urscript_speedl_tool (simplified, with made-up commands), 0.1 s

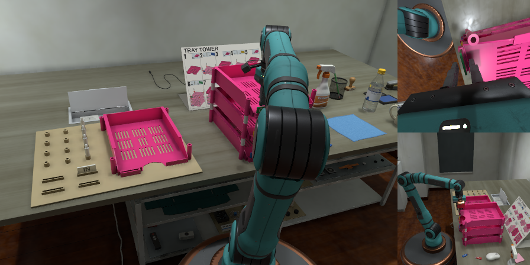R 248 497 1018, 0 100 0, -36 0 93, 26. Camera 734, 2 52 85, 100 -4 0

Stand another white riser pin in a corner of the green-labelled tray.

speedl(in_tool([0.134, 0.047, -0.137, 0.00, 0.00, -0.42]), a=5)
rq_move(158)
